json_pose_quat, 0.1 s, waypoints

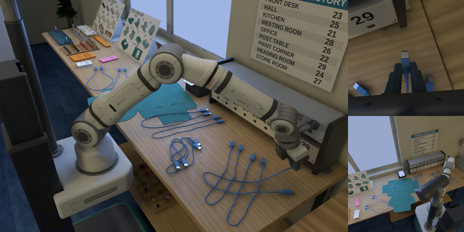R 591 -484 75, 41 -10 -91, -25 -97 0, 14. Base. Camera -147 -878 745, 45 71 -55, 84 -54 0
{"arm": {"position": [0.591, -0.484, 0.075], "rotation": [0.025, 0.969, -0.121, 0.213], "gripper": 0.014}, "base": [0.000, 0.000, 0.000]}

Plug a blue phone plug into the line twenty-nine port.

{"arm": {"position": [0.599, -0.465, 0.071], "rotation": [0.009, 0.975, -0.049, 0.214], "gripper": 0.000}}
